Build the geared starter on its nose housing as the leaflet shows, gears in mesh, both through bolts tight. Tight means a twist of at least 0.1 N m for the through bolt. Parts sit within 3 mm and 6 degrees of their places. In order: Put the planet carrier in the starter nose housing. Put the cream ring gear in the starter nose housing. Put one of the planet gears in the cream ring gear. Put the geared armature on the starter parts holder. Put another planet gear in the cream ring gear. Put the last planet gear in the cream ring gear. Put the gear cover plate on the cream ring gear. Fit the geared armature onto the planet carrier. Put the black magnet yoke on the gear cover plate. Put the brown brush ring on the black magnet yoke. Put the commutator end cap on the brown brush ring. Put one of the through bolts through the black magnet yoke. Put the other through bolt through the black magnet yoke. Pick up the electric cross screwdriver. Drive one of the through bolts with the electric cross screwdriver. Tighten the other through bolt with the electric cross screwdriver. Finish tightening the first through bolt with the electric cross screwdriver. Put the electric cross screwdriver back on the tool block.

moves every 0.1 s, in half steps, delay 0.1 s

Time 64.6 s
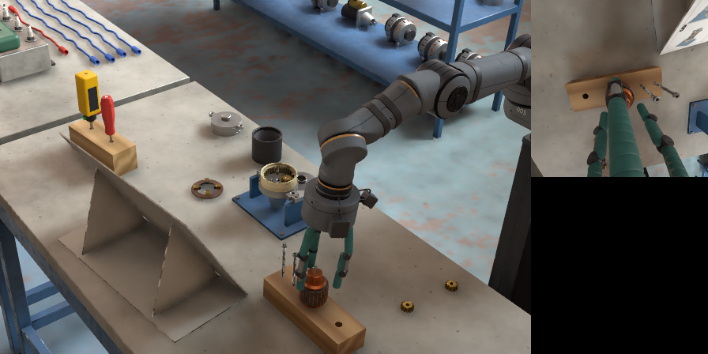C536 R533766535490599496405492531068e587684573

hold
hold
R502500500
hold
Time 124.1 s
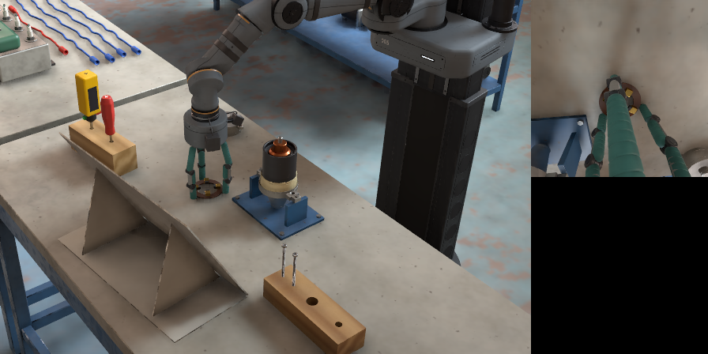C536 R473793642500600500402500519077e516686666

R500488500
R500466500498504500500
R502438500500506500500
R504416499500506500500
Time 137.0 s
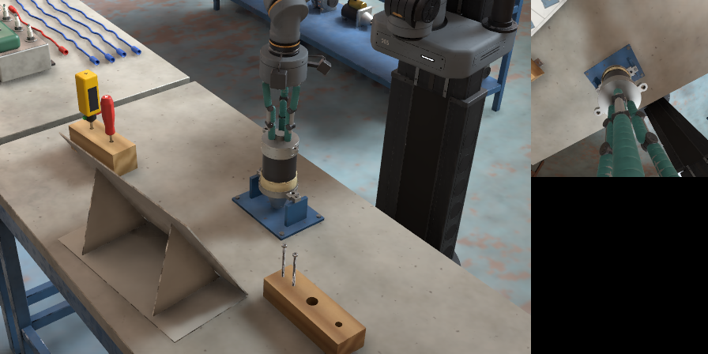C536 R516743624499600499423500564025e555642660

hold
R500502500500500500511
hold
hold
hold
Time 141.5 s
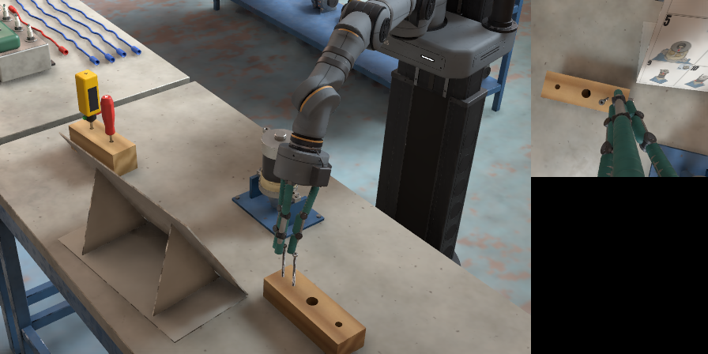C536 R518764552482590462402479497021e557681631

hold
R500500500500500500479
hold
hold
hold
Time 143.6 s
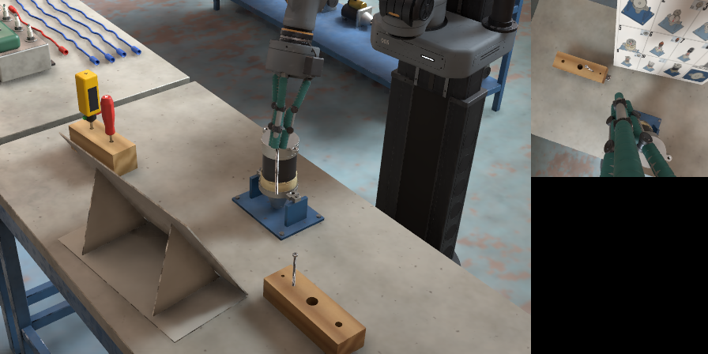C536 R513721590485590459403478486009e560635663

R490450593502492500500
R490452593501492498500
R488454594503492497500
R486458596504492499500
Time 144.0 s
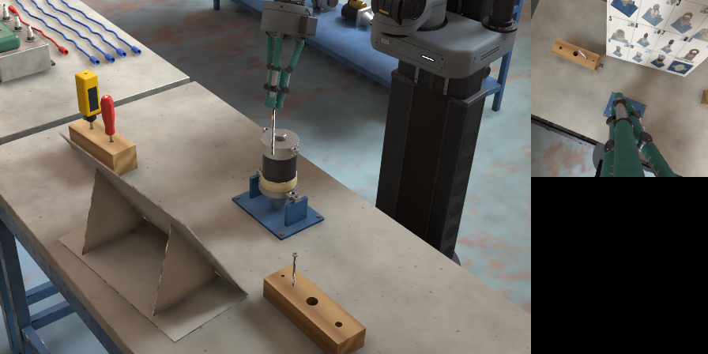C536 R511711611488590458404478481009e563627679

R487464598502492500500
R490480593500492498500
R489502583501492498500
R492524551502492500500
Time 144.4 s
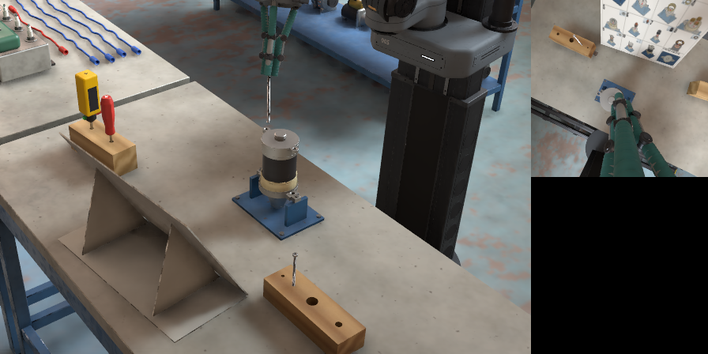C536 R508706631490590458406478475009e564623692

R496536519502494500500
R500526502502496500500
hold
R500500502
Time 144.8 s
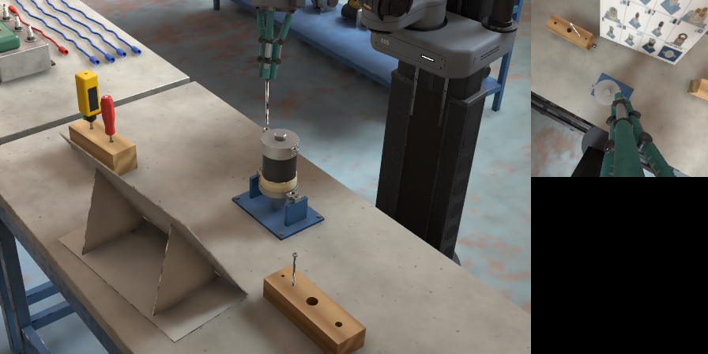C536 R508711633492590458407478472009e562624692

hold
R500502500
R500512502
R501526504499500502500
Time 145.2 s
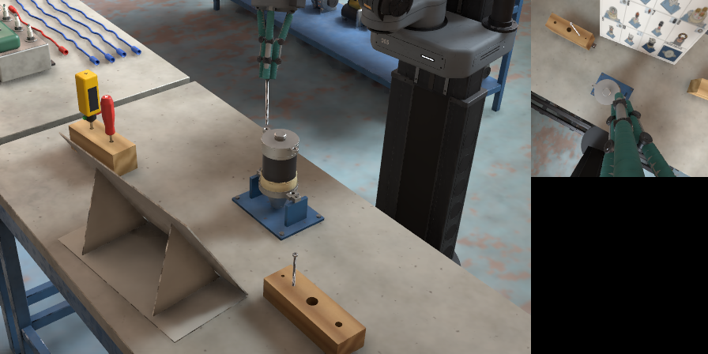C536 R508711633491590458407478472009e562624693

R501542504
R501554504
R500560502
R500562500
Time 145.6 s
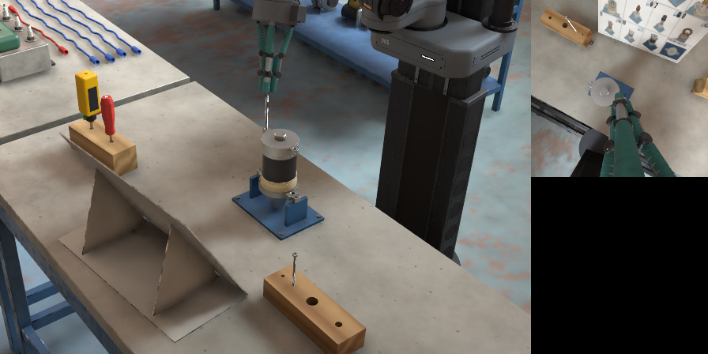C536 R508723634491590457407477472009e558625691

R500556500
R500546500
R500524500
R502506501
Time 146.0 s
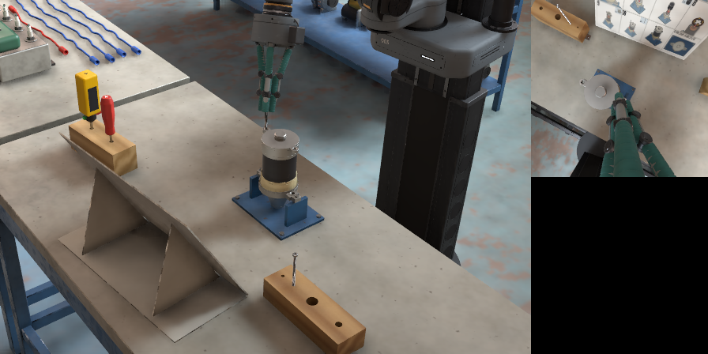C536 R508733634491590457407477472009e553627688

hold
hold
R500512498
R499524496
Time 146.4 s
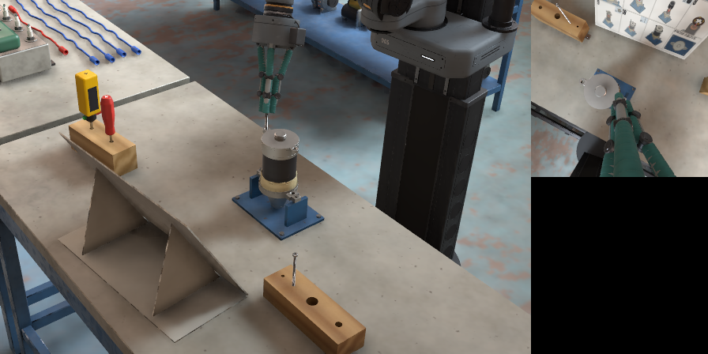C536 R508734634490590457407477472009e553627688

R500532498
R500534500
R500530500
R500522500
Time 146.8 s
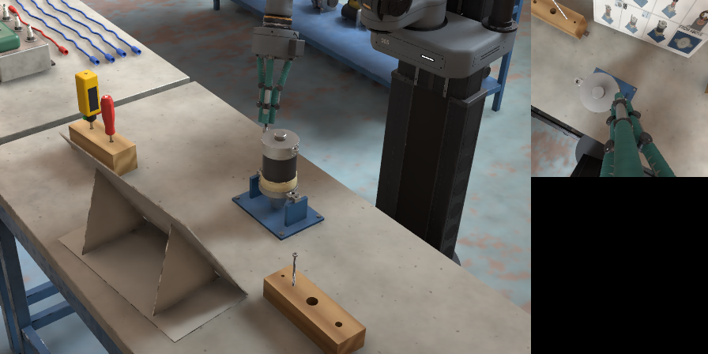C536 R508741634491590457407477472009e548630685

R500512500
hold
hold
hold
R500500500500500500510
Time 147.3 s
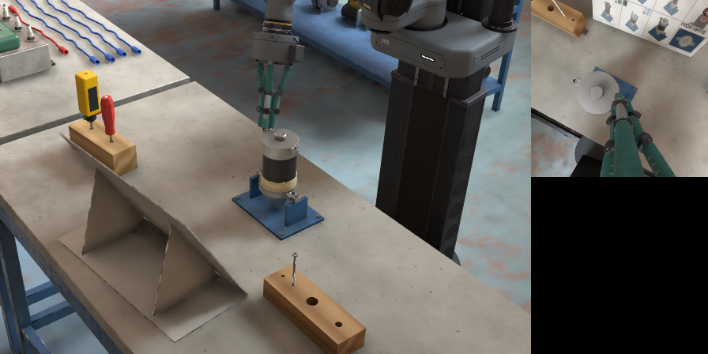C536 R508743634491590457407477472009e547630684

hold
hold
hold
hold
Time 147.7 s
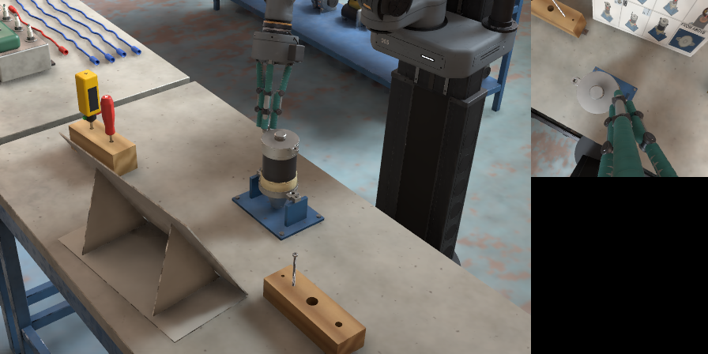C536 R508742634491590457407477472020e547630684

hold
R499498496
R499496494
hold
hold
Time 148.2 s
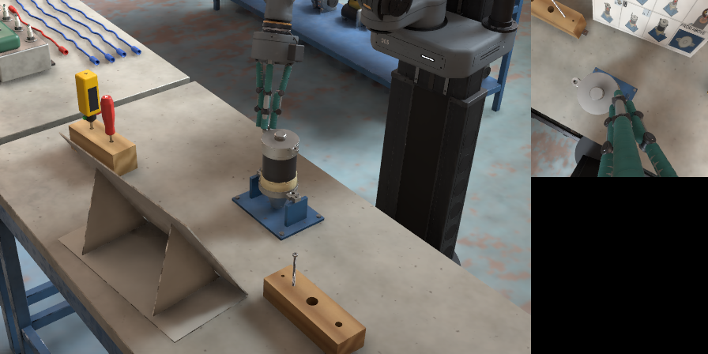C536 R508742633491590458407477472020e548630684

hold
R500500500500500500489
hold
hold
hold
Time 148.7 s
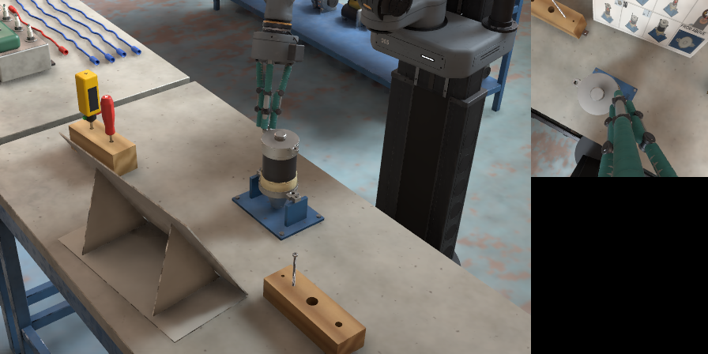C536 R508742633491590458407477472015e548630684

hold
hold
hold
R500498500
R500496500498500500500
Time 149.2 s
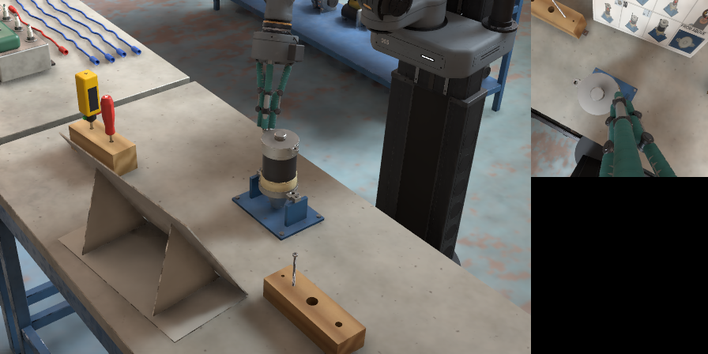C536 R508742633491590458407477472013e548630684

R500496500495500503500
R500498500493500506500
hold
hold
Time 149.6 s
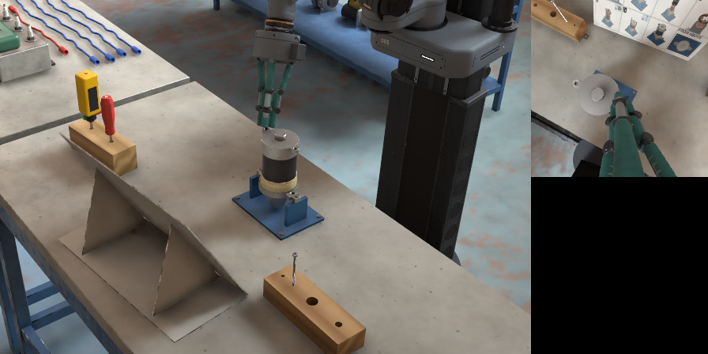C536 R508741633488588454408473473013e548630685

hold
R498502500
R498504500501500498500
R500504500
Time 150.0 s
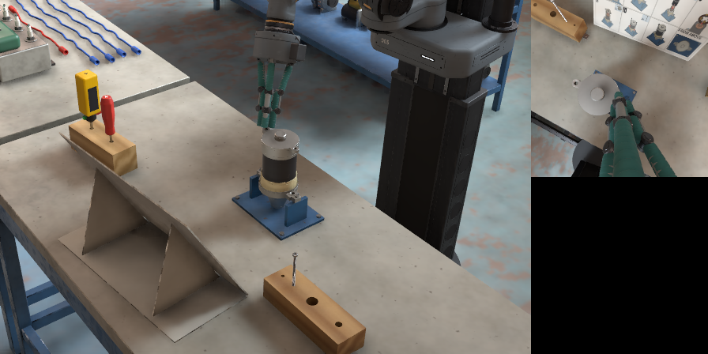C536 R508742633488588455408474472013e548630685

hold
hold
hold
R500502502
R500504502
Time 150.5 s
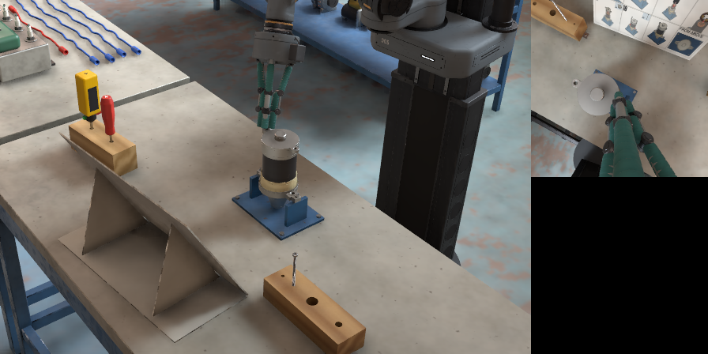C536 R508742633489589455407475472013e548630685

hold
hold
R500500500500500500511
hold
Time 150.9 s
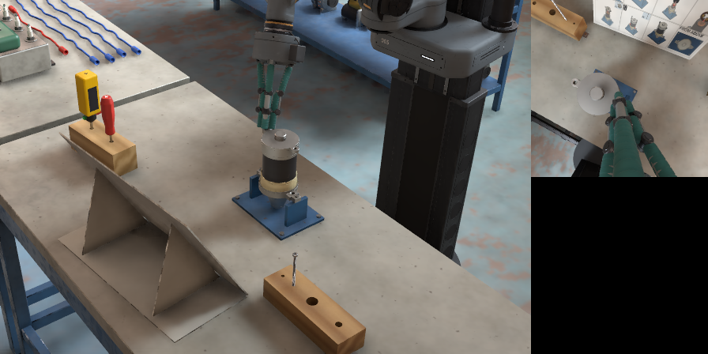C536 R508743633489589455407475472013e547630685

hold
hold
hold
R500502498500500500491
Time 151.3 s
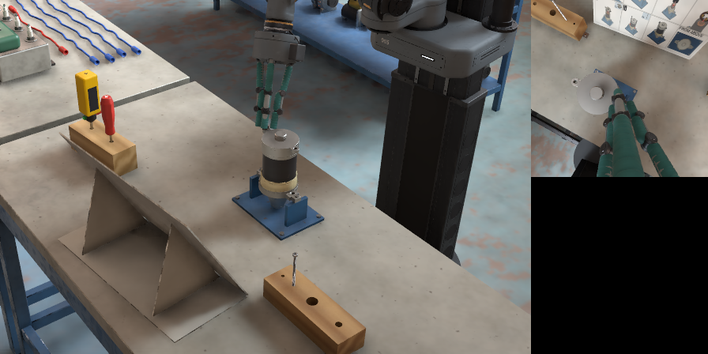C536 R508742634489589455407475472024e547630685

hold
hold
hold
R499476496500496502508
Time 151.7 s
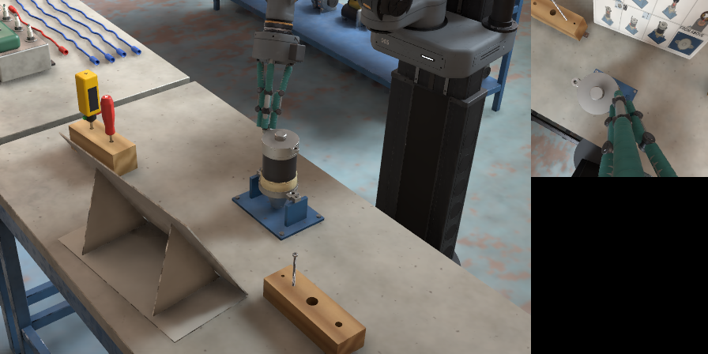C536 R508742633490589455407475472016e547630685

R500454490501492506500
R508456463504488509500
R516472428504484509500
R518494405505480511500
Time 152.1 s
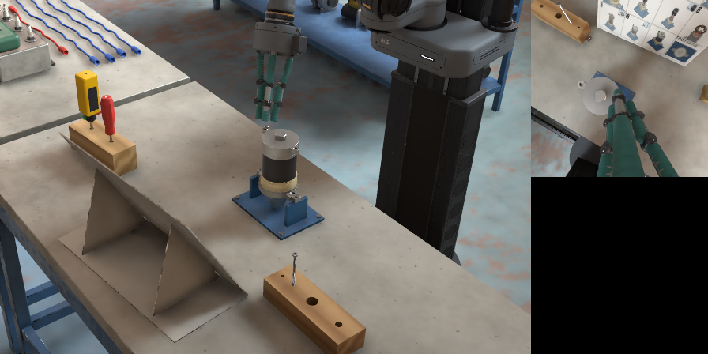C536 R508735630488589455410472467024e552628686

R519510399505480513500
R519514401503480514500
R520516403503480512500
R518520403503480512500
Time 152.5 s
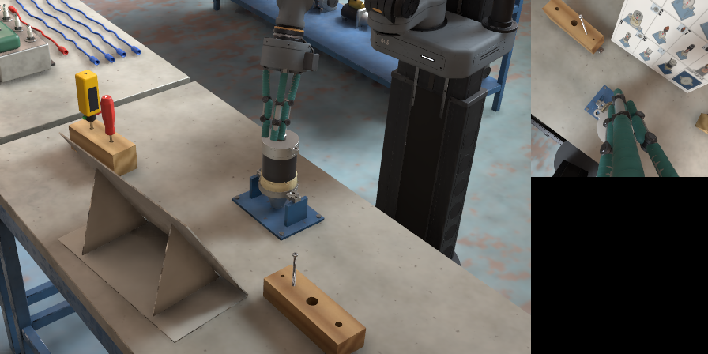C536 R513736609488590457419466453024e555632672

R519522401503480512500
R520524403503480512500
R520524403503480514500
R518524403503480514500
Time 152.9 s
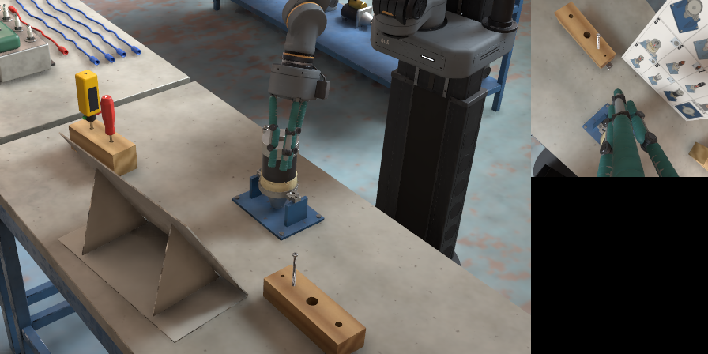C536 R518742585487590459432462438024e557643653

R518526403503480512500
R518530403503480512500
R516532406503480512500
R517534409503480512500
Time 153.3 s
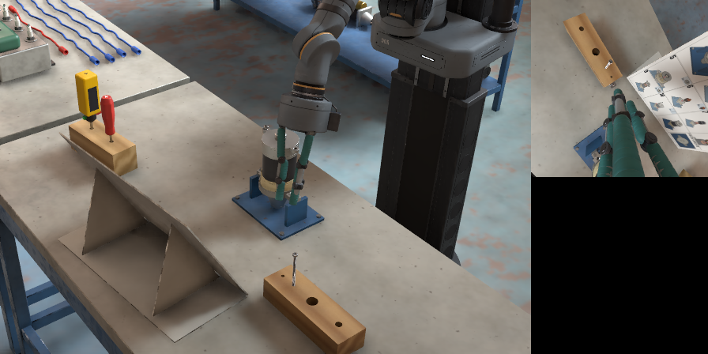C536 R522747564485590460445459427024e559659639

R515534416503480512500
R510534440503480512500
R504530464503482512500
R500518484502488508500
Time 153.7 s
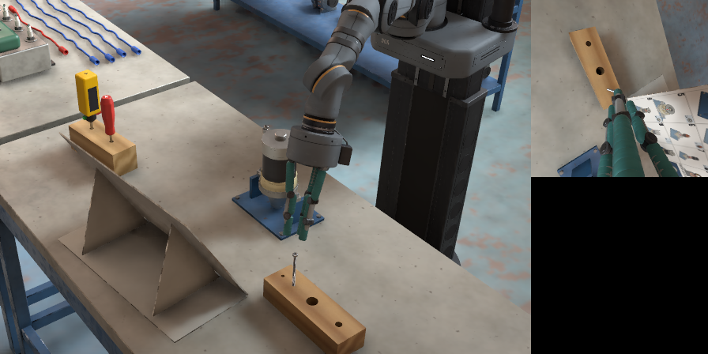C536 R525755549483591461460458418024e560677630

hold
hold
hold
hold
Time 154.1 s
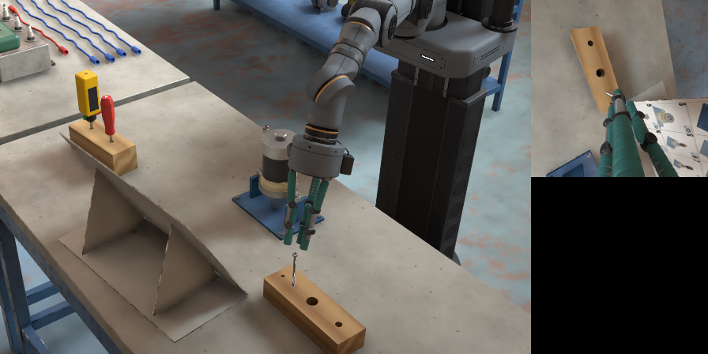C536 R525756548483591461464458417024e561679630

R498508499500500498503
R498518499
R498526499
R500528498498500500500
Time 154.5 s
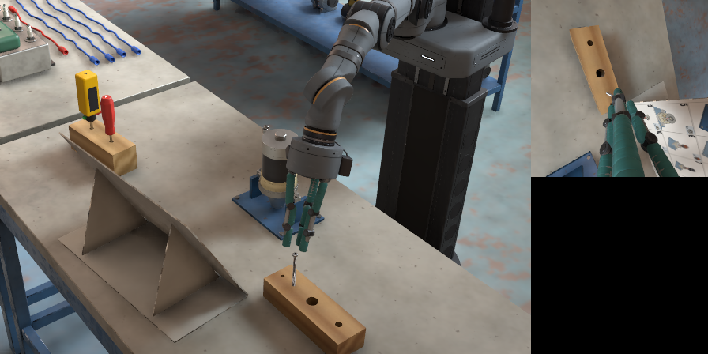C536 R524758548483591461464458417026e560681630

R500524500
R500520500
R500510500
hold
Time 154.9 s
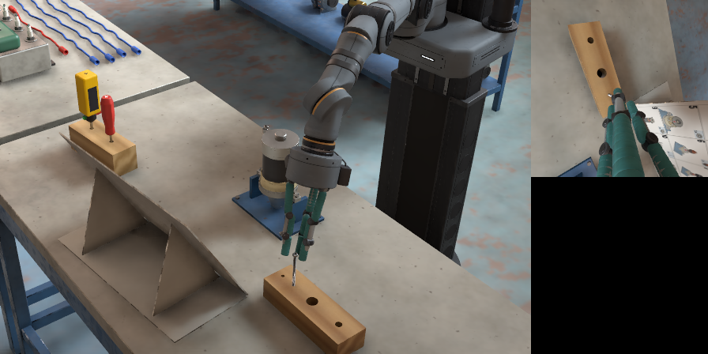C536 R524764548483590461464457417027e560683629

hold
hold
R500500500500500500474
hold
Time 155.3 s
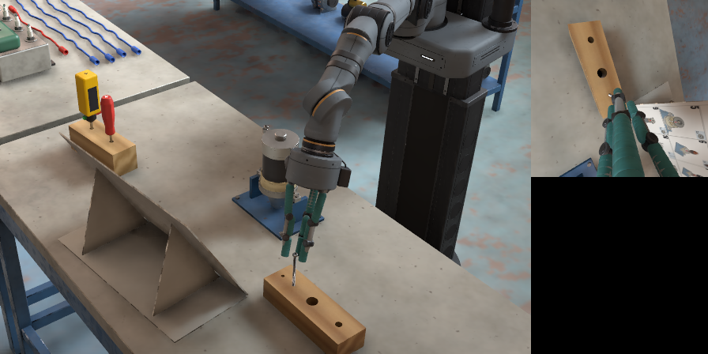C536 R524764548483590460464457417027e560683629

hold
hold
hold
hold
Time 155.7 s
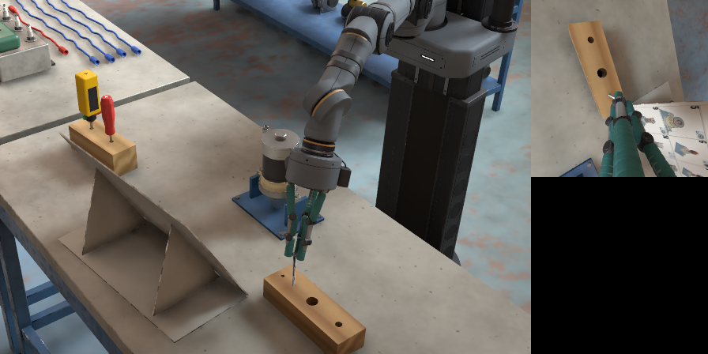C536 R524764548483590460464457417013e560683629

hold
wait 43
R500498500
R500478500
R500452500
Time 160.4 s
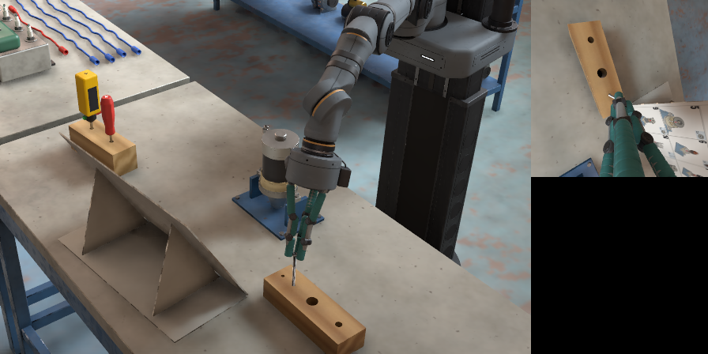C536 R524764548483590460464457417013e560683629

R501428506502502500500
R501416514
R500424535500504500500e516414523
R501438557500506500500
